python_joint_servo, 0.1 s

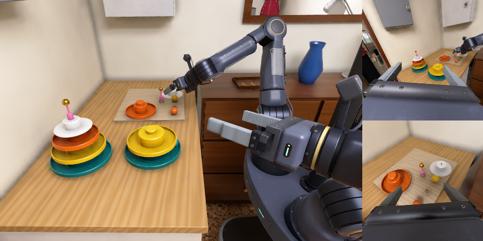R joints 104 15 107 121 85 -67 100, 415 -444 130, 45 -67 -59, -83 -55 0, 110. L joints -3 -29 -12 121 63 53 71, 355 178 327, 67 -74 -7, -72 -63 -28, 110. Torso joints 343. Base. Camera 476 495 526, -7 -85 -52, -100 9 -1
right.servo_j([1.812, 0.254, 1.872, 2.120, 1.483, -1.166, 1.742])
right.gripper.move(0.110)
left.servo_j([-0.061, -0.509, -0.212, 2.114, 1.094, 0.927, 1.236])
left.gripper.move(0.110)
torso.move(0.343)
base.move(0.000, 0.000, 0.000)

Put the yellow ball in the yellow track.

right.servo_j([1.751, 0.186, 1.681, 2.072, 1.498, -1.136, 1.809])
left.servo_j([-0.061, -0.508, -0.213, 2.115, 1.095, 0.927, 1.233])
torso.move(0.344)
